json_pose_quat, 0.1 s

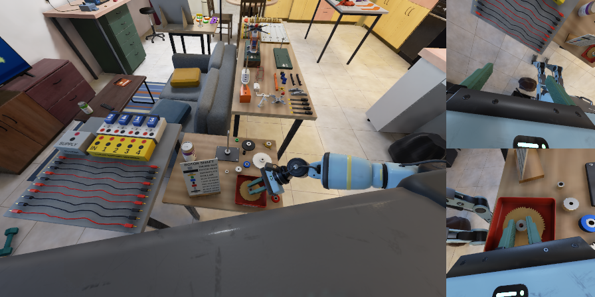R 370 -169 32, -1 74 -67, 100 0 -1, 23. L 309 430 510, 0 0 -100, 0 -100 0, 110. Base. Head -9 55. Camera 170 -12 652, 57 -9 -82, -16 -99 0
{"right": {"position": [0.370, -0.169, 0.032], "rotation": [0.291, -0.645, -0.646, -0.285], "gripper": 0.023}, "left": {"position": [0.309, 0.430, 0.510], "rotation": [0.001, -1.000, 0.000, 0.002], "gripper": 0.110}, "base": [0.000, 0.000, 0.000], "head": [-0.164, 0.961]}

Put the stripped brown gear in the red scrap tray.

{"right": {"position": [0.369, -0.169, 0.031], "rotation": [0.288, -0.647, -0.647, -0.282], "gripper": 0.044}}
